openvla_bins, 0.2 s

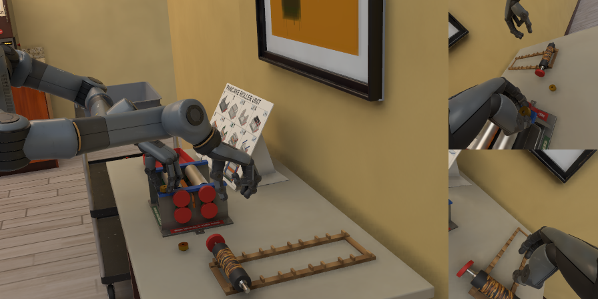R 24 97 1255, 7 95 30, 94 -16 31, 34, tips 17 21 124, 26 72 125, 6 72 124, -13 40 67. L -162 100 1496, 7 95 30, -94 -4 35, 15, tips 16 -30 123, 25 -63 125, 6 -61 124, -13 -40 63. Base. Camera 666, -8 -95 -31

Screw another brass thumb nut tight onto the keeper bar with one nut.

128 128 128 128 128 128 92 128 128 128 128 128 128 128 128 128 128 128 128 128 128 127 130 158 138 1 128 128 128 128 128 128 128 128 128 128 128 127 128 128 128
